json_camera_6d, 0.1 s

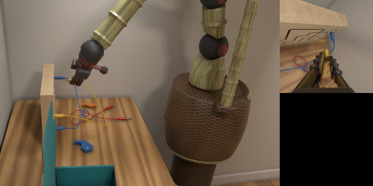R -282 -58 1242, -40 33 85, 8 -91 40, 14. Camera 734, 10 -89 -44
{"arm": {"position": [-0.282, -0.058, 1.242], "rotation": [-0.911, -0.230, -0.343, 0.081, -0.914, 0.397], "gripper": 0.014}}

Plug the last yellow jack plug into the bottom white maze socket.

{"arm": {"position": [-0.297, -0.030, 1.260], "rotation": [-0.883, -0.114, -0.455, -0.047, -0.944, 0.327], "gripper": 0.000}}
